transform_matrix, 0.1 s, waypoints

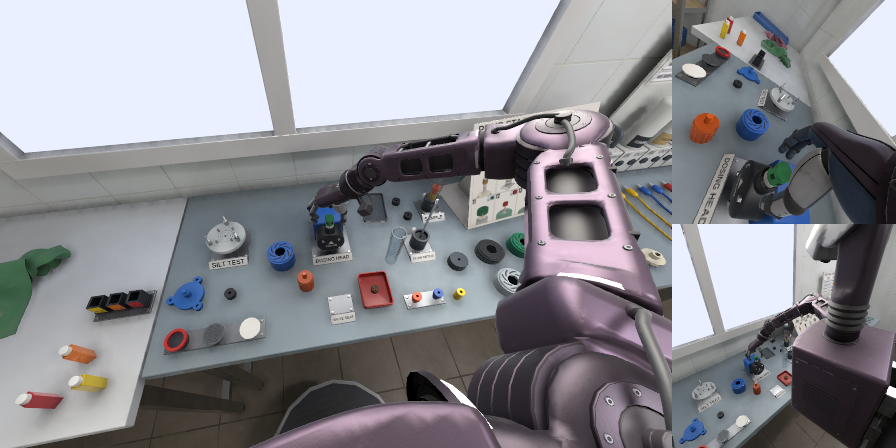R 504 -130 129, 0 0 -100, 50 86 0, 53, tips 12 6 104, 20 72 106, 6 73 106, -9 34 55, -18 33 48. Base. Head -18 52. Camera 123 -26 618, 59 -19 -79, -31 -95 0
matrix: -0.864 0.504 -0.001 0.504 0.504 0.864 -0.001 -0.130 0.000 -0.001 -1.000 0.129; gripper: 0.053; thumb: 0.012 0.006 0.104; index: 0.020 0.072 0.106; middle: 0.006 0.073 0.106; ring: -0.009 0.034 0.055; little: -0.018 0.033 0.048
base: 0.000 0.000 0.000
head: -0.313 0.907

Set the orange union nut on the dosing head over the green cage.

matrix: -0.860 0.510 -0.001 0.501 0.510 0.860 -0.003 -0.126 -0.001 -0.003 -1.000 0.155; gripper: 0.054; index: 0.020 0.073 0.105; middle: 0.006 0.073 0.105; ring: -0.009 0.033 0.056; little: -0.019 0.033 0.049
head: -0.300 0.896
